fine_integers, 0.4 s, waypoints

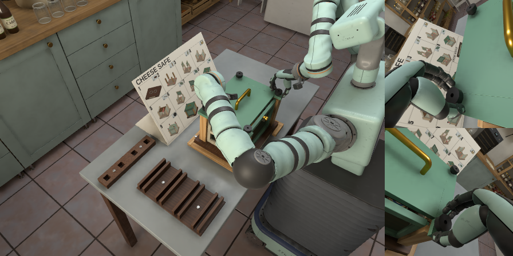R 313 37 212, 0 -1 -100, 96 -27 0, 34, tips 13 16 105, 20 63 105, 6 62 106. L 484 266 213, 0 1 -100, -71 70 0, 34, tips 12 -16 105, 20 -62 105, 5 -63 106. Base. Camera 92 860 917, 40 -52 -76, -80 -60 0
31255,3705,21237,25000,18951,-52,3421,1268,1588,10463,2038,6292,10545,554,6247,10558,48407,26562,21260,-12078,28994,83,3382,1227,-1638,10455,2004,-6240,10540,485,-6319,10562,0,0,0

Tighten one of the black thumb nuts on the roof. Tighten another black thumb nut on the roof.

31183,3812,21109,25262,18667,-82,1846,1269,2438,10463,2038,5442,10545,554,5384,10565,48263,26708,21199,-11440,29274,62,2293,1332,-2151,10411,2010,-5735,10503,537,-5762,10524,11,-8,0
